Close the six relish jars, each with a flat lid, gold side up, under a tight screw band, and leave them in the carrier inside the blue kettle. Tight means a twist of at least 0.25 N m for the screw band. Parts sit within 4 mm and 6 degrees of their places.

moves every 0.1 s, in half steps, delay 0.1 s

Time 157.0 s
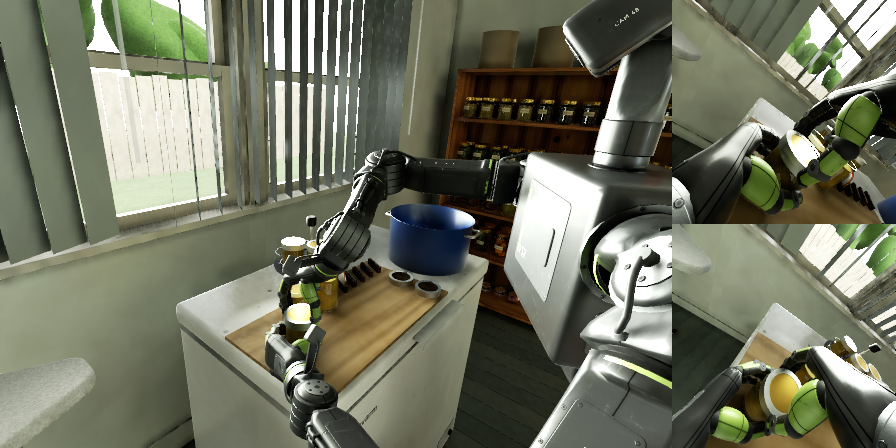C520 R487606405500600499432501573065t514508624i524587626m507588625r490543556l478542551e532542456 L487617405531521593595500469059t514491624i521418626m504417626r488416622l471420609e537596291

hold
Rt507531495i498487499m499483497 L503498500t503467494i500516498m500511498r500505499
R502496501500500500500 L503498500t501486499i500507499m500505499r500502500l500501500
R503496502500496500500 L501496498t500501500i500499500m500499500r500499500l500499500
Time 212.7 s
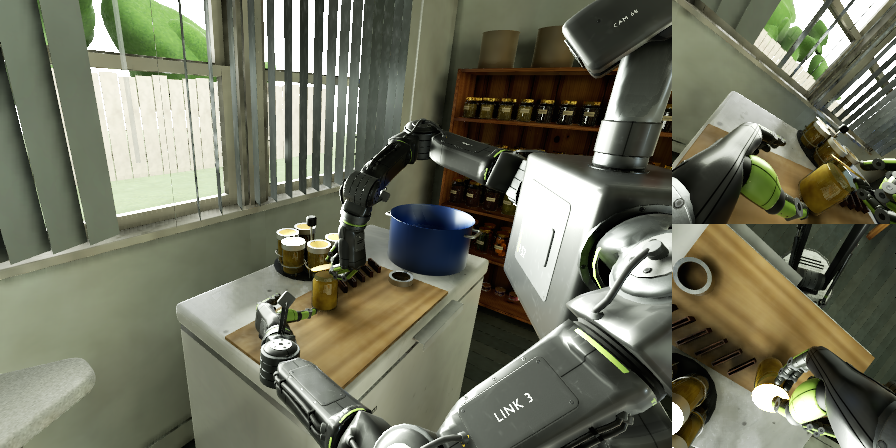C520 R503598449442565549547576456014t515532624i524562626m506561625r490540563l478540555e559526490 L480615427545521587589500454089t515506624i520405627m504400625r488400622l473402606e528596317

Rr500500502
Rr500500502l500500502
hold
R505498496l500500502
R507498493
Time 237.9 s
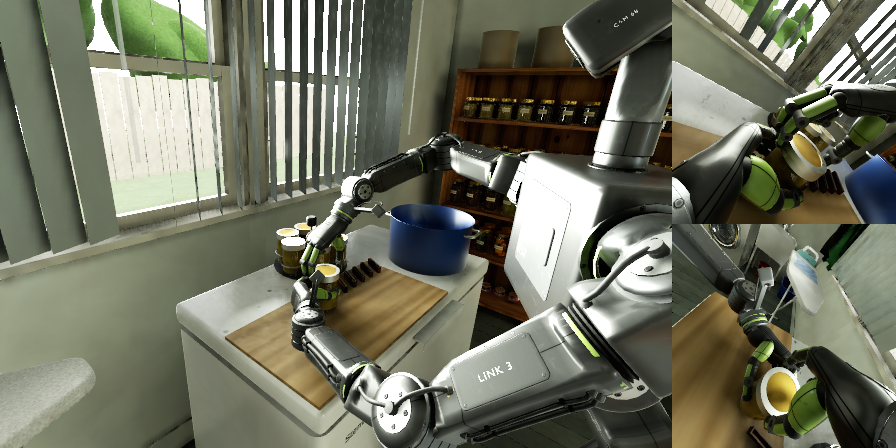C520 R498605453500600500416500446065t515506624i523587625m506586625r490542557l479541552e580534503 L498617452556521580582501442060t516490624i521416625m504415626r488415622l472418610e530596336

R504502495501564498500t503533495i499484499m500485498
R504502495501570498500t504533495r500501499
R502502497500576500500
R502502497500588500500
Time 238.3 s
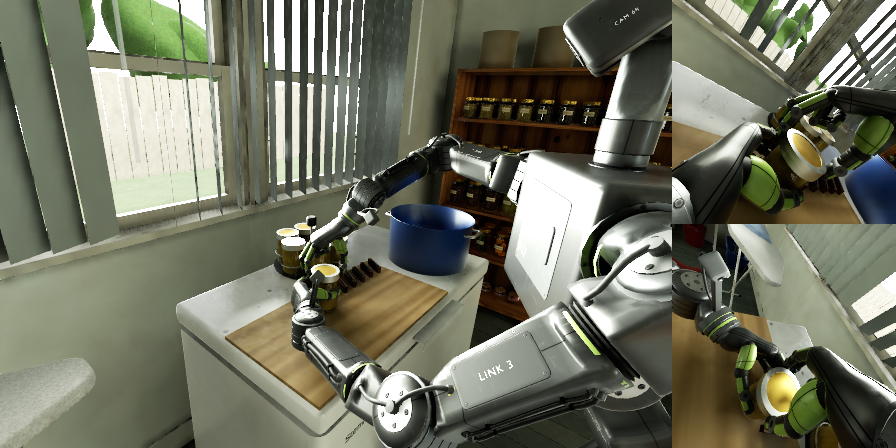C520 R498605453500600499400500498065t514507624i523587625m506587625r490543556l478542551e578536502 L498617452556521580582501442060t516490624i521416625m504415626r488415622l472418610e531596337

R501502496501598498500e427508467
R501502496501596498500
R501500496501586498500
R501502496501568498500e441504462
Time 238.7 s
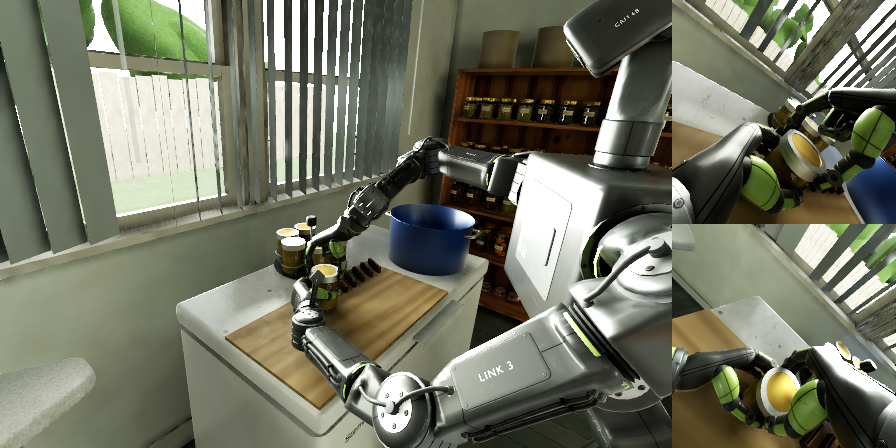C520 R498606453499600499417500556065t515507624i524587625m506586625r490543556l478542551e567538497 L498617452556521580582501442060t516490624i521416625m504415626r488415622l472418610e530596336

R501502498501552498500
R501500498501546498500
R500500497501546498500
R500500497500546497500
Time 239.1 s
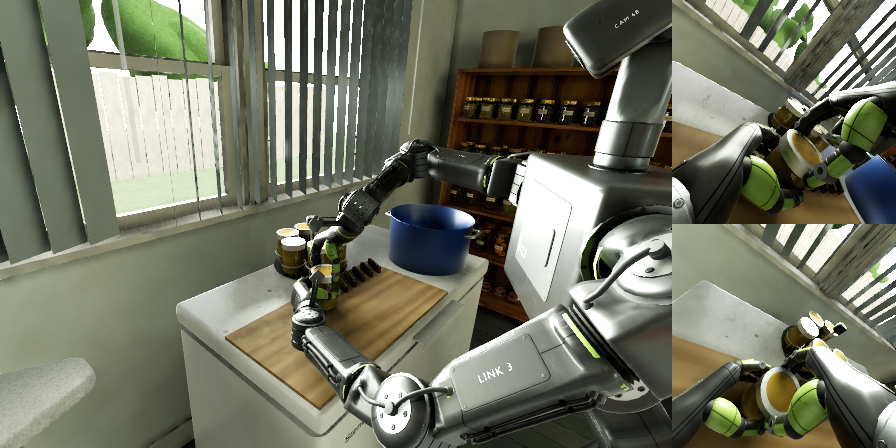C520 R498606453499600500453500588065t515507624i524587625m506586625r490543556l478542551e555539489 L498617452556521580582501442060t516490624i521416625m504415626r488415622l472418610e530596336

R501500498500544497500
R501502498501544498500e473506476
R502502497500544500500e470494473
R501502498500546500500t504532495e472484470
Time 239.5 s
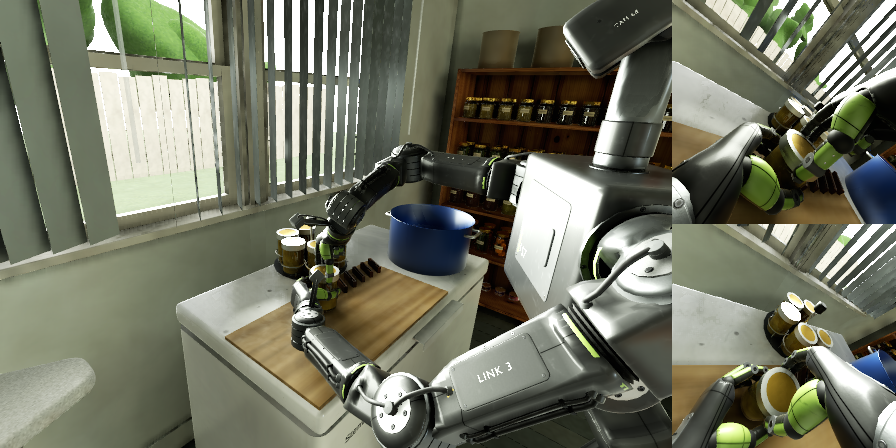C520 R498606453499600500484500599065t515507624i524587625m506586625r490543556l478542551e550540483 L497617452556521580582501442060t516490624i521416625m504415626r488415622l472418610e530596337

R501502498500546497500e474476471
R501500498500544497500e473472468
R501500498498544499500e477476471
R501500498500546500500e480484473
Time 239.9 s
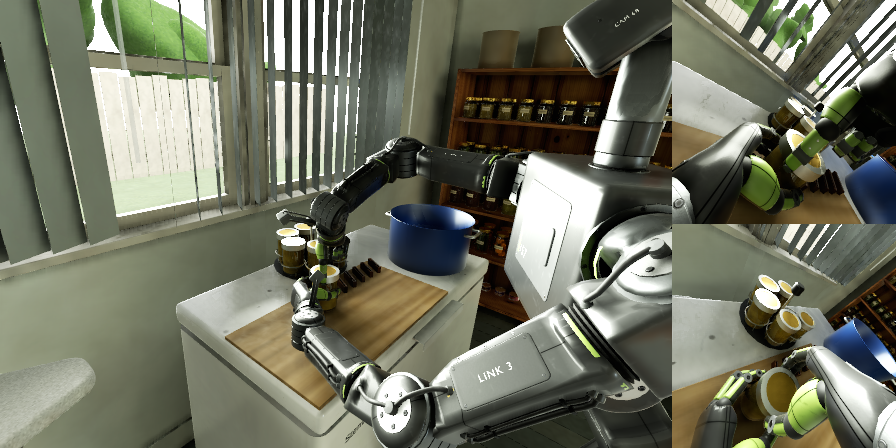C520 R498606453500600500513500599065t515506624i523587625m506586625r490543556l478542551e546535479 L497617452556521580582501442060t516490624i521416625m504415626r488415622l472418610e530596337

R501502498500542500500t504530496i499485499m500486498e482486474
R501500498498526499500m500487498
R500500500498510499500t504529496
hold
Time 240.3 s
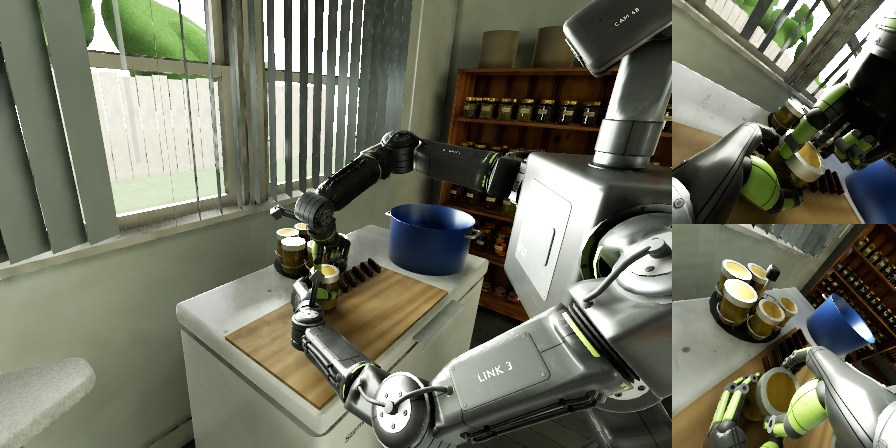C520 R498606453500600500540500591065t516506624i524587625m506586625r490543556l478542551e542532474 L497617452556521580582501442060t516490624i521416625m504415626r488415622l472418610e531596337

Ri499486499
Rt503522498i499489500m500490499
R501498498t501507500i500496500m500497500
R501496498t500499500i500501500m500501500
Rt500497500i500503500m500503500
R501494498t500496500i500505500m500505500
R501496498500494500500t500490500i500510500m500511500r500500503l500499504
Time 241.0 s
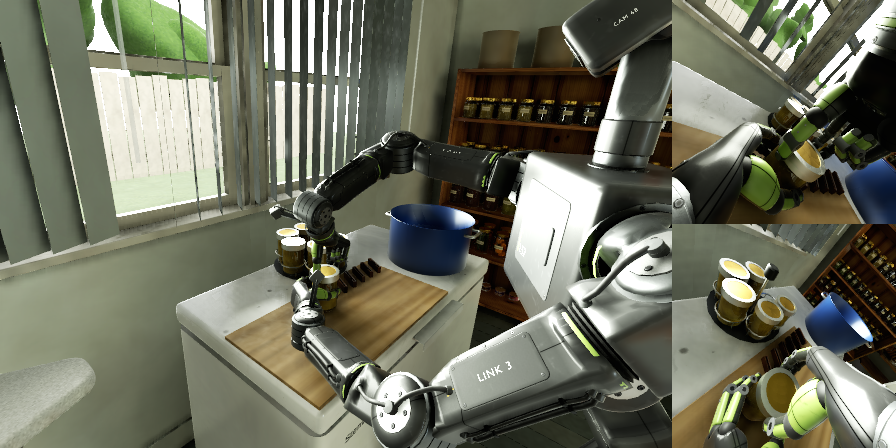C520 R498605453500600500541500591072t515503624i524590625m506589625r490543556l478542551e542532474 L497617452556521580582501442060t516490624i521416625m504415626r488415622l472418610e530596337

R502498497500484500500t500496500i500504500m500505500r500499503l500499503
R502498497500460500500t500499500i500501500m500501500r500498507l501498506e510484510
R503496500500434500500t500504500i500497500m500497500r500499504l500499503
R503496500500418500500r500500504l500500503 Lm499512498l501500500
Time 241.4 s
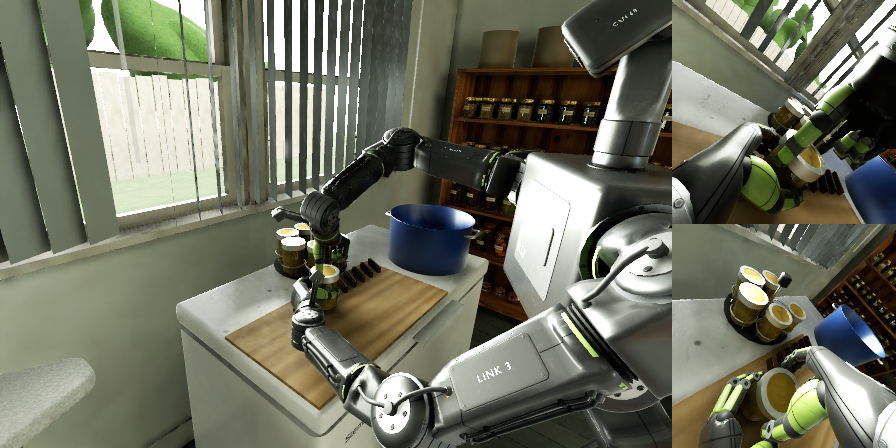C520 R498605453500600500520500598081t515498624i524594625m506594625r490541561l478540555e543530475 L497617452556521580582501443060t516490624i521416625m504415626r488415622l472418610e530596336

R502496497500412500500r500500502l500500502
R502498497499412502500r500500502e544484542
R502498497499422502500t500506500i500493500m500494500r500499503l501499502
R504498498502448501500t500503500i500498500m500498500
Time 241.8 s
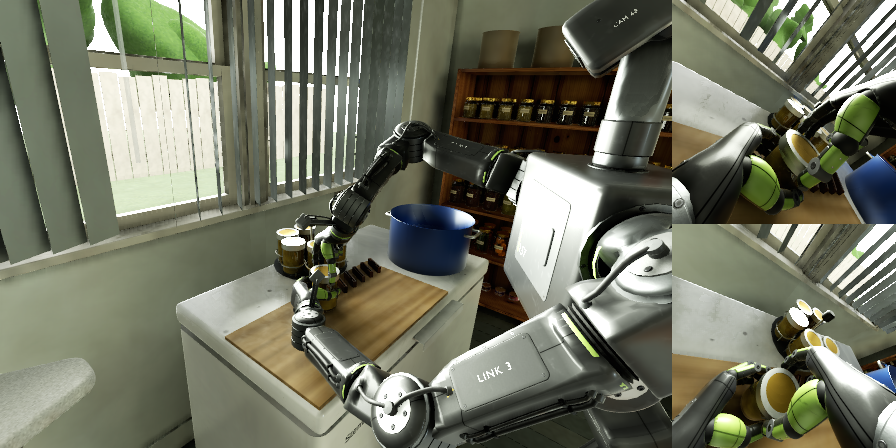C520 R498605453500600499450500587076t515501624i524592625m506592625r490541564l478539558e554526486 L498617452556521580582501443060t516490624i521416625m503415626r488415622l473418610e530596336

R502500497502476501500t500515501i500492501m500493500r500499500l501500500
Rt499504500i500499500m500495500r500500501l500500501
Rt500499500i500499500
Rt500510500i500494500m500494500r500500499l500500499
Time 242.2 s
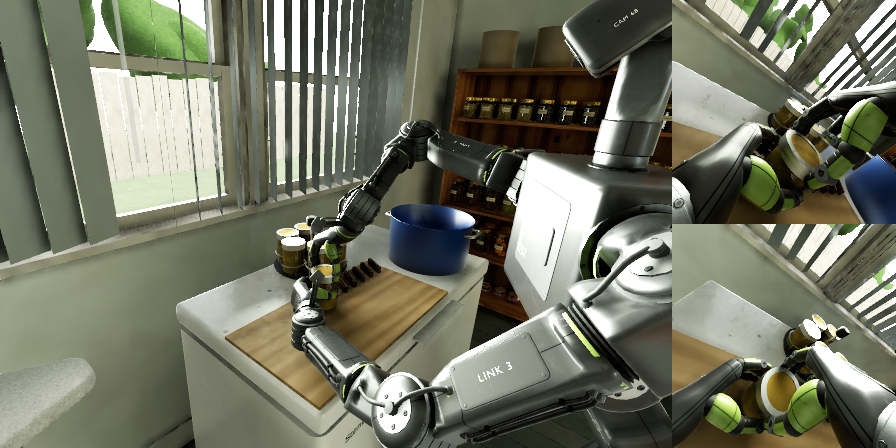C520 R498606453499600500441500581069t515505625i524589625m506588625r490540566l479539560e556526488 L498617452556521580582501442060t516490624i521416625m503415626r488415622l473418610e530596336

Rt501526498i499487500m500489499r500500497l501500497
Rt502538493i499482499m500483497
R501500498500502500500r500500497l501501497
R501500498500506500500t503537493i498481499m500481497r500500497
R501500498500522500500m500481496l500500498e483498485
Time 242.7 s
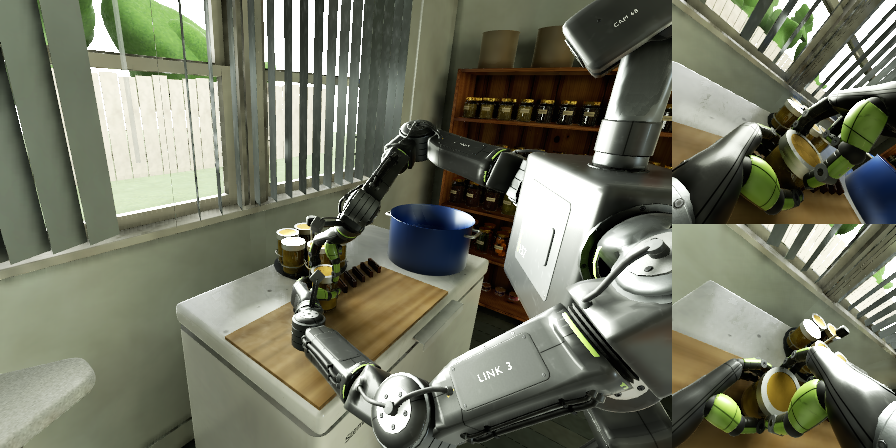C520 R498606453499600500442500582065t515508625i524588625m506588625r490540562l479540556e556526487 L498617452556521580582501443060t516490624i521416625m503415626r488415622l473418610e530596336

R501500498500538500500r500500497l500500498
R501500498500544500500t503536493l500500498
R501500498500546500500t503534494i499483499m500483497r500501497l500501498
R503500500500546500500
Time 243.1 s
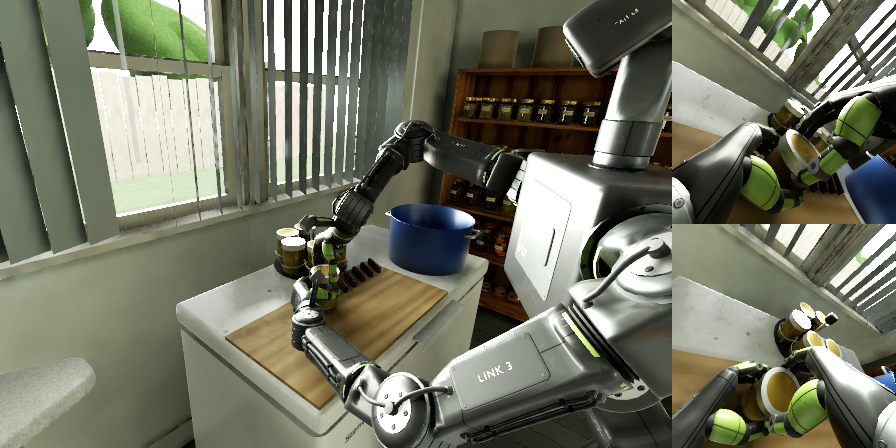C520 R498606453499600500462500593065t515508625i524587626m506587625r490540560l479540554e552527484 L498617452556521580582501442060t516490624i521416625m503415626r488415622l473418610e530596337

R501500498501546498500e473510473
R501500498500548497500r499501498l500501498
R503500500498546499500t507533494i497484499
R503500500500534500500t511532495i496485499
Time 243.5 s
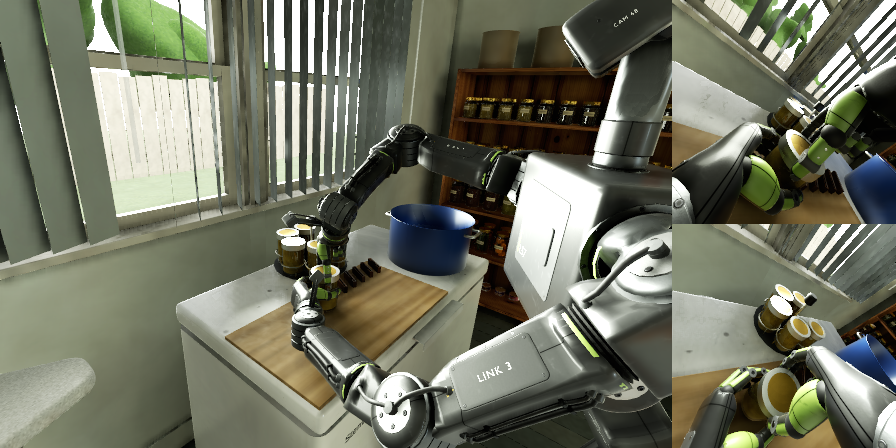C520 R498606453500600500500500600064t508508624i526586626m508588625r490541557l478541552e546530478 L498617452557521580581501442060t515490624i521416625m503415626r488415622l473418610e530596337

R502496497500486500500t515531495r500502499 L502498497500500500500
Rt517532495m498483497
hold
hold
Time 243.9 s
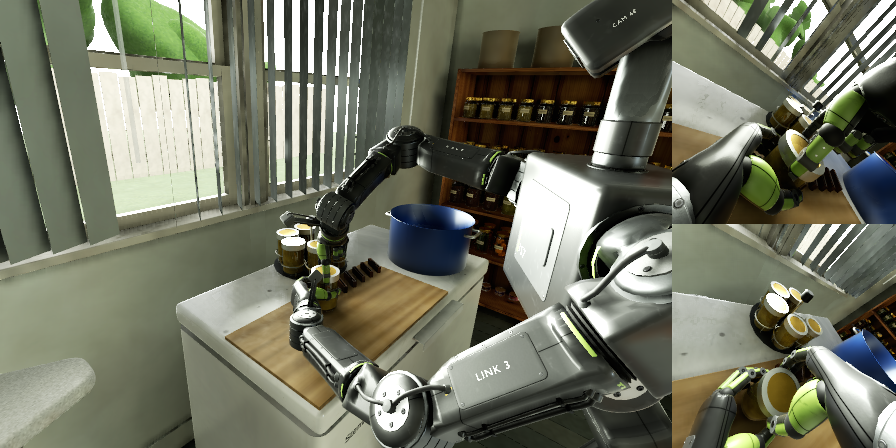C520 R498606453500600500496500600065t513507624i525587625m506588625r490543556l478542551e547529479 L498617452558521579580501441060t515490624i521416625m503414626r488415622l473418610e530596337

L501498498
R500496497500502500500t511530496i496486499m500485498 Lt500479498i500512499m501507499r500503500
R501496498500498500500t511528496m500486498 L502498497t500498500i500501500m500501500r500501500
R500494500500496500500t511527496i496487499 L501496496t500502500i500498500m500498500r500498500l500499500
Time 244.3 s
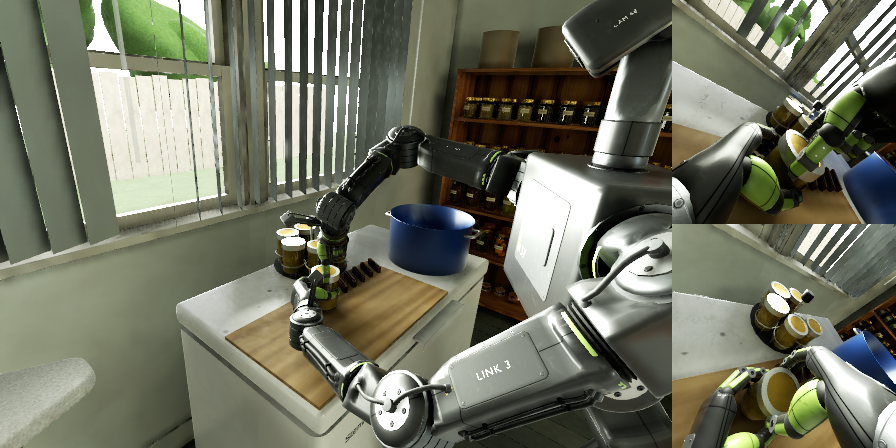C520 R498606453500600500495500600065t514507624i524587625m506588625r490543556l478541551e547529479 L498617452558521579580501441061t515490624i521416625m504414626r488414622l473418610e530596337

R498494499500496500500m500487498 Lt500504500i500496500m499496500r500496500l501498500
R501488498502500501500t505527497 L499496494t500511500i500491500m500491500r500491500l500491499
R503476500502506501500t499527497i499487500m501490499 L497496490t500516499i500482499m500483499r500487499l499484495
R501454498t496527497 L495494489t500512500i500484499m501489500
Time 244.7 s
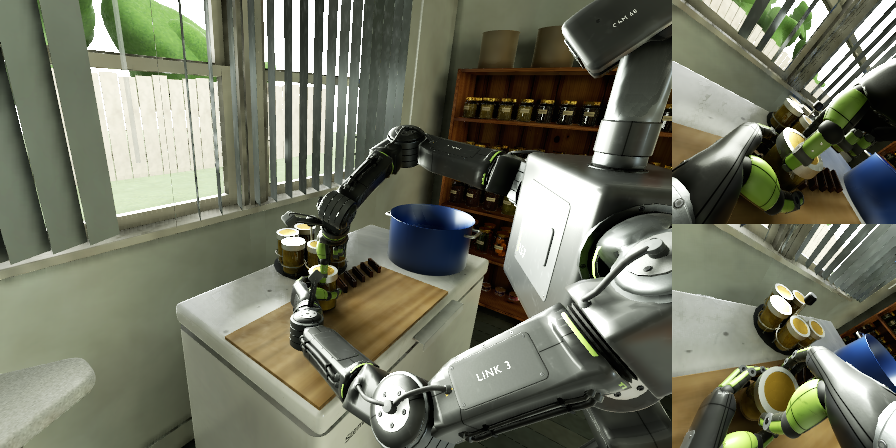C520 R498605453500600500492500600065t524507624i522587625m505585625r490543556l478541551e547529480 L498617452557521579581501441070t515495624i521410626m503410626r488410622l474414609e530596336

R501428498500500500500t495527497e510458500 L493492485t500506500i500495499m501496499r500495500
R502400497500496500500t496527497m501488498 L493492483i500504501r500499500
R503380500t497529496i499484499m501487497e523434499 L493492483t500499500i500502500
R503374507500504500500t498531495m501486497e526426494 L493492485
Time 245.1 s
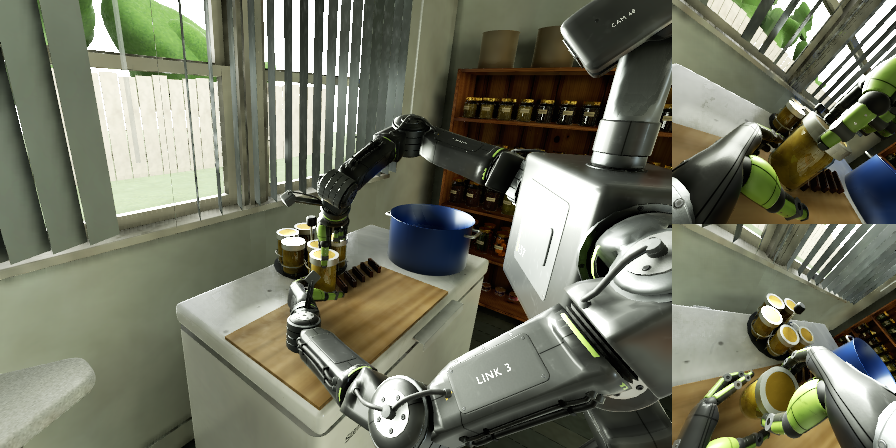C520 R498588453500600500493500600065t519507625i523588626m505587626r490543556l478541551e551517480 L495616449557521579581501442091t515507624i521403627m504400625r488400622l473404606e529596334

R503374517500510500500t499534494i499482499m501484497e529418487 L494494488t500499500
R501392536500512500500t500535494e535434493 L497496490
R503420564502512501500t500534494i498483499e538466513
R505450592501514498500t500533495m501485497e538494530
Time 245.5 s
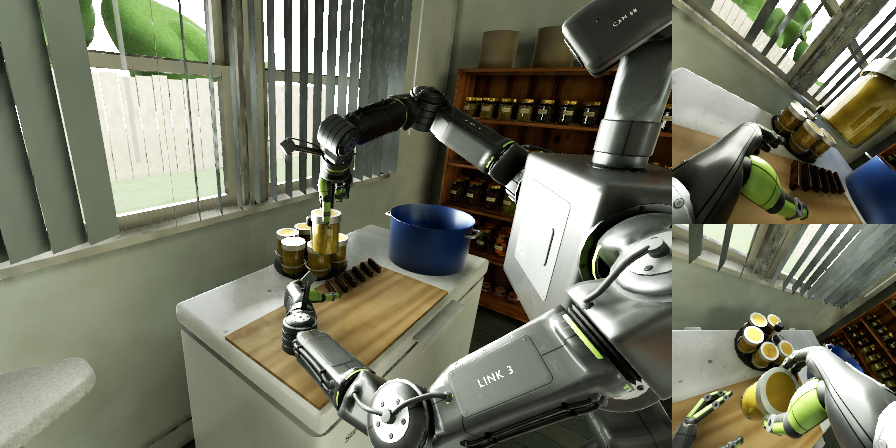C520 R498566457499600499499501600065t517507625i524587626m505587625r490543556l478541551e557505479 L494615447557521580581501442090t515506624i521403627m504400625r488400621l473404606e529596333

R505472615501516498500e539508535
R506486625502516501500t499531495i499484499e539514535
R504488627502514501500e534518532
R505490622502514501500i498485499m501486497e524516525
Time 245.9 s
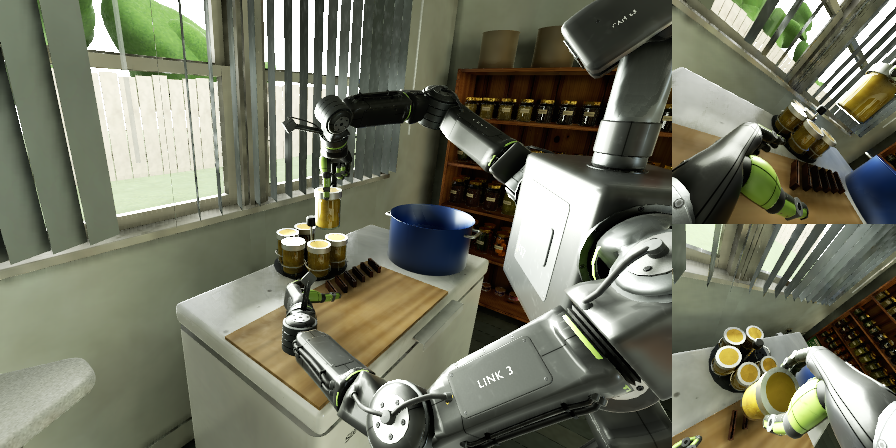C520 R499559485500600499511501599065t516507625i524587626m506587625r490543556l478541551e568506489 L494615447557521579581501442090t515506624i521403627m504400625r488400621l473404606e529596333

R504496621502514501500t501530496e515526523
R502502623502514501500e509530519
R504506624502514501500e499526512
R504518614503514500500e489526505
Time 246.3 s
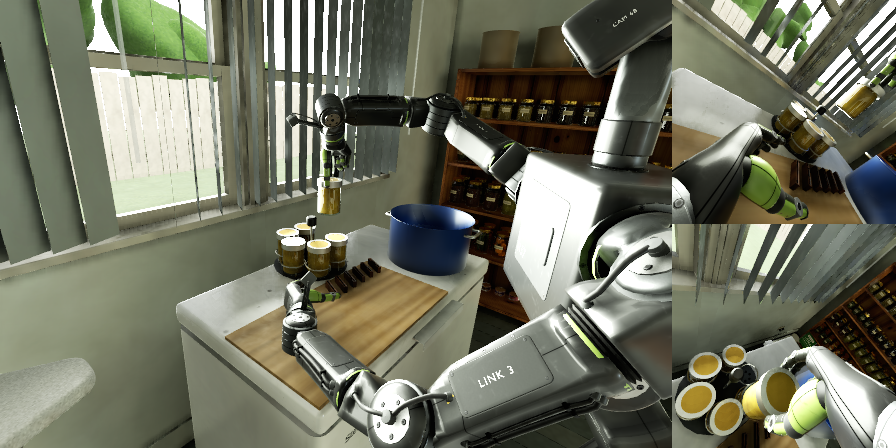C520 R499559510500600499521501598065t515507625i524587626m506587625r490543556l478541551e571511493 L494615447557521580581501442090t515506624i521403627m504400625r488400621l473404606e529596332

R505540592504514501500e479530502
R501562563503514502500e477536501
R500572534503512502500e478536499
R501562513502508501500e483532500
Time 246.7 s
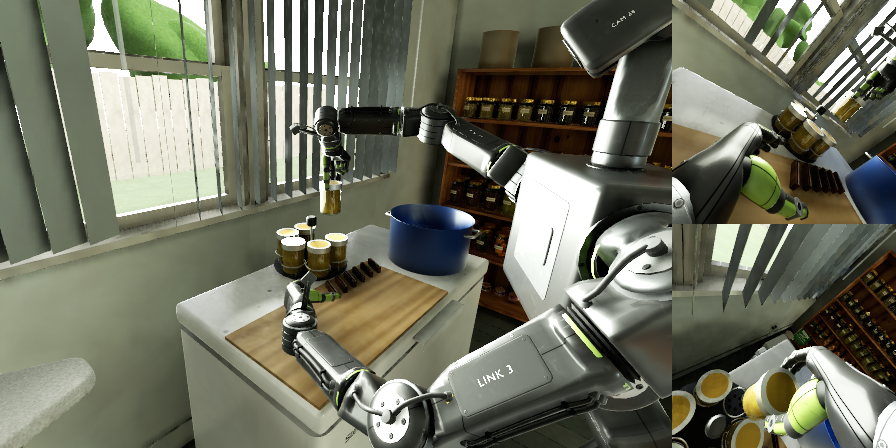C520 R500571532500600499532501595065t515507625i524587626m506587625r490543556l478541551e567519494 L494615447557521579581501442090t515506624i521403627m504400625r488400621l473404606e529596332

R500536500e487526501
R502510497
hold
R502494497
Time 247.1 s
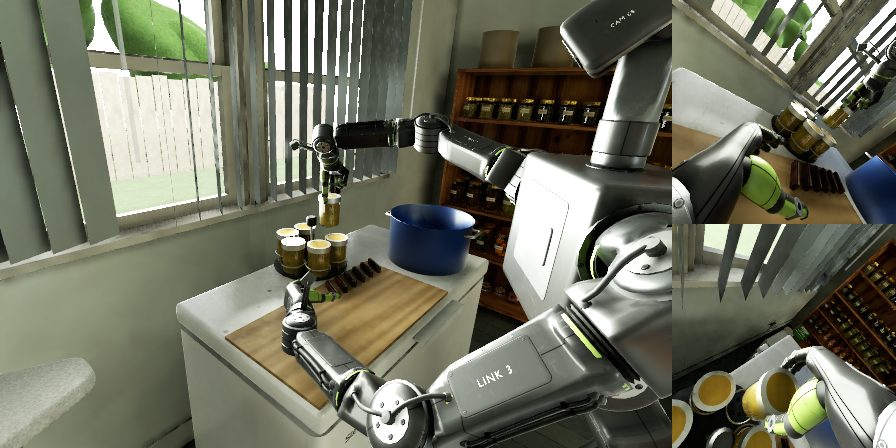C520 R500579533500600500535500594065t515507625i524587626m506587625r490543556l478541551e567522494 L494615447557521579581501442090t515506624i521403627m504400625r488400621l473404606e529596332

hold
Rt502534494i498483499m500484497
Rt502535494
hold
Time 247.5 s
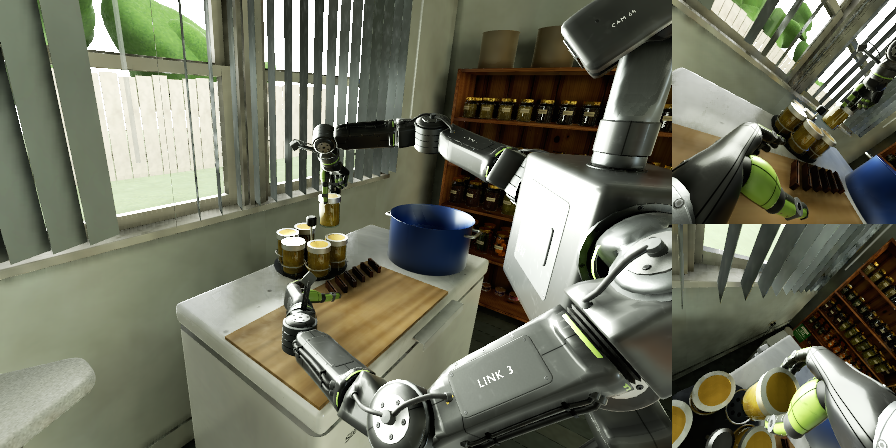C520 R499579534500600500535500594065t515507625i524587626m506587625r490543556l478541551e567522494 L494615447557521579581501442090t515506624i521403627m504400625r488400621l473404606e529596332

Rt502533495i498484499
hold
Rt502532495m501485497
hold
R502498497
R504504495t502531496i498485499m501485498
